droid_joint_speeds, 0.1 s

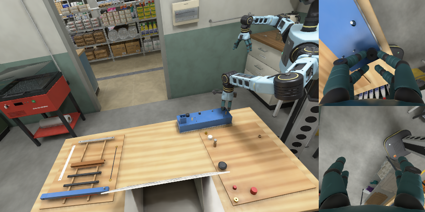R joints 114 87 -100 125 -81 101 69, 362 -340 239, 0 0 -100, -87 50 0, 112, tips 19 -66 131, 19 66 131, -19 66 131, -19 -66 131. L joints 91 74 -107 119 -97 76 -43, 399 299 81, -1 0 -100, 1 -100 0, 19, tips 19 18 131, 19 -18 131, -19 -14 130, -19 14 130. Torso joints 718. Base. Camera 361 1186 770, 41 -69 -60, -90 -41 -14

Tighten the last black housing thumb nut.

[0.00, 0.00, 0.00, 0.00, 0.00, 0.00, 0.00, 0.00, 0.000, 0.000, 0.000, 0.000, 0.000, 0.000, 0.000, 0.000, 0.000, 0.000, 0.000, 0.000, -0.01, -0.01, 0.01, 0.02, -0.01, 0.00, 0.21, 0.96, 0.001, 0.054, 0.019, 0.000, -0.064, 0.027, 0.000, -0.054, 0.031, 0.000, 0.054, 0.031, 0.000, 0.000, 0.000, 0.00]
